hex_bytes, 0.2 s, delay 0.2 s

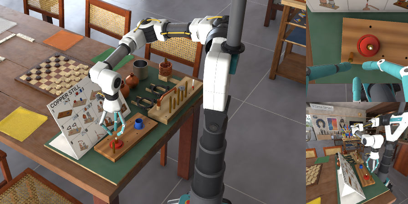R -167 1339 1449, 2 100 0, 90 -1 44, 24, tips 0 -18 199, 16 9 199, -16 9 200. Base. Camera 1496, 0 63 78, 100 0 0

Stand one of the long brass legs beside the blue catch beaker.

8D0A297B1800800800DCF800800800800800800800800800800800800
